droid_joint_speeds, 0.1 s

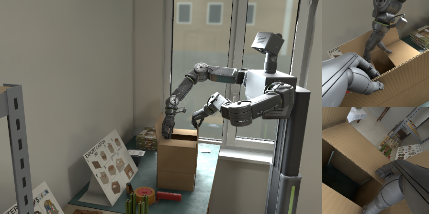R joints 99 27 -131 78 -33 28 121, 575 -85 1073, 0 0 -100, 31 95 0, 81, tips 12 -15 100, 18 89 104, 3 90 105, -10 90 102, -24 88 86. L joints 81 36 -93 128 41 -67 93, 431 -13 1158, -6 -31 -95, -97 24 -2, 0, tips 13 -33 105, 18 -44 105, 4 -45 105, -11 -44 103, -23 -44 92. Torso joints 921. Base. Camera 803 1620 1714, -10 -96 -26, -100 9 2

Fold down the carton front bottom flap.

[-0.01, 0.00, 0.01, -0.02, 0.00, 0.01, -0.01, 0.00, 0.000, 0.000, 0.000, 0.000, 0.000, 0.000, 0.000, 0.000, 0.000, 0.000, 0.000, 0.000, 0.000, 0.000, 0.000, 0.07, -0.32, 0.07, -0.78, 0.83, 0.01, -0.35, 1.00, 0.000, 0.000, 0.000, 0.000, 0.000, 0.000, 0.000, 0.000, 0.000, 0.000, 0.000, 0.000, 0.000, 0.000, 0.000, 0.000, 0.000, 0.000, 0.00]
